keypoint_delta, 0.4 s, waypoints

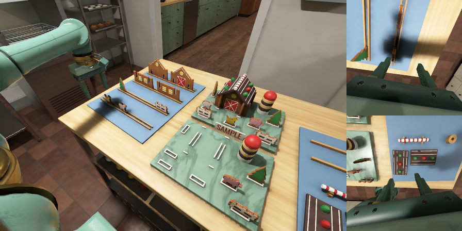R 374 284 85, 0 100 1, 95 0 -32, 55. L -310 365 542, -1 100 0, -61 -1 -80, 70. Base. Head 34 43. Camera 464, 0 68 73, 100 0 0

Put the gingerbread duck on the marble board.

R500500500 L512509517526501532480500470 B500500500
